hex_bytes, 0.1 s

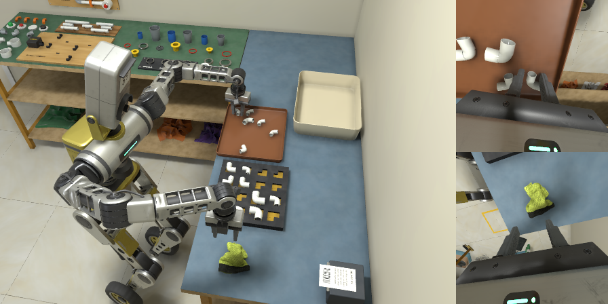R -27 1108 675, 0 100 0, 98 0 -19, 55. L 26 1266 1444, -1 100 0, -94 -1 33, 32. Base. Camera 1292, -1 73 68, 100 2 0

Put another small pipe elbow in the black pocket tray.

80080080080080080080C7FC7FC805800800800B5C800800800
